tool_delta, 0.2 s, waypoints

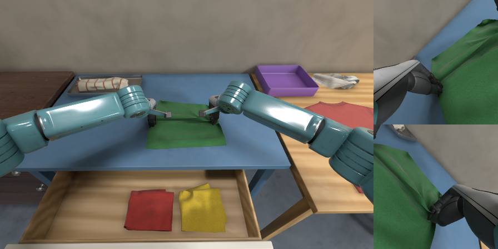R 101 475 470, -1 100 4, -9 -4 100, 0, tips 15 34 125, 20 48 125, 4 49 126. L -128 476 454, 0 100 3, 7 3 -100, 0, tips 14 -43 125, 21 -49 125, 4 -46 125. Base. Head 0 47. Camera 1271, 0 73 68, 100 0 0

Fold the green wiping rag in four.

R500501505500500500500t502518494i499489495m500493497 L498498504500500500500t503481493i499512495m500504498 B500500500
